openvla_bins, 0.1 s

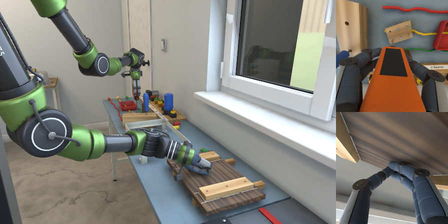R 135 203 838, 68 52 52, -67 17 72, 0, tips 0 -5 144, 12 3 144, -12 5 145. L -195 -118 1462, 1 95 31, -25 -30 92, 35, tips 0 27 144, 12 -26 146, -12 -25 146. Base. Camera 511, 0 -95 -31

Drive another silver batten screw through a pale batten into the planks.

128 128 128 128 128 128 0 128 128 128 128 128 128 128 128 128 128 131 129 128 128 128 41 128 128 128 128 128 128 128 128 128 128 128 128
